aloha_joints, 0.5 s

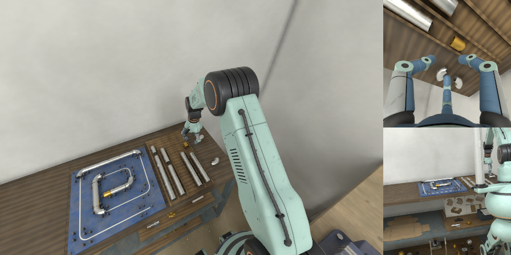R joints 10 42 87 3 42 -13, 551 -94 863, 3 1 -100, 100 3 3, 52, tips 0 -34 147, 29 17 147, -29 17 147. Torso joints 276. Base. Camera 45 173 1529, 63 -32 -71, -45 -89 0
[0.166, 0.727, 1.513, 0.050, 0.735, -0.235, 0.36, 0.000, -0.034, 0.147, 0.029, 0.017, 0.147, -0.029, 0.017, 0.147, 0.276, 0.000, 0.000, 0.000]

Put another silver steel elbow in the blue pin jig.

[0.254, 0.819, 1.364, 0.048, 0.822, -0.328, 0.37, 0.000, -0.034, 0.147, 0.029, 0.017, 0.147, -0.030, 0.017, 0.147, 0.276, 0.000, 0.000, 0.000]
